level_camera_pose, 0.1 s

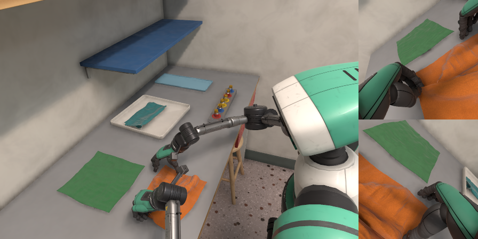R -83 742 728, 5 100 -3, -92 6 38, 93, tips 15 -8 124, 21 100 126, 4 100 125, -12 102 122, -28 101 104. L -129 724 530, 1 99 12, 88 5 -46, 0, tips 15 -52 119, 22 -59 125, 4 -56 125, -12 -52 122, -28 -54 109. Base. Camera 760, -3 56 83, 100 5 0
R479686432505600497408506538093t500500500i500500500m500500500r500500500l500500500 L468681382501599512588505454000t500500500i500500500m500500500r500500500l500500500 B500500500

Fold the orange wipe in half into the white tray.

R478686433505600497408506538096t500497500i500505499m499505500r500503499l500503499 L467681383t508466474i497529485m501514493l500499500
